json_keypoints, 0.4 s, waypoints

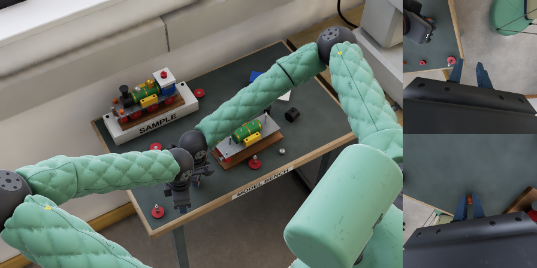R 654 -124 22, 0 0 -100, 49 -87 0, 13. L 556 11 173, 1 0 -100, -82 58 -1, 31. Base. Camera -73 438 1552, 45 -37 -81, -67 -74 -4
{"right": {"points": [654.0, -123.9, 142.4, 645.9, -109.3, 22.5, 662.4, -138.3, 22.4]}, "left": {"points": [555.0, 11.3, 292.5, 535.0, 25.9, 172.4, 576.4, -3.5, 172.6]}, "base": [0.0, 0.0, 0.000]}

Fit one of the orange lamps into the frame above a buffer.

{"right": {"points": [647.9, -185.8, 196.9, 638.6, -175.6, 76.9, 657.5, -194.7, 76.9]}, "left": {"points": [554.7, 11.3, 292.7, 534.7, 25.8, 172.6, 576.1, -3.6, 172.8]}}
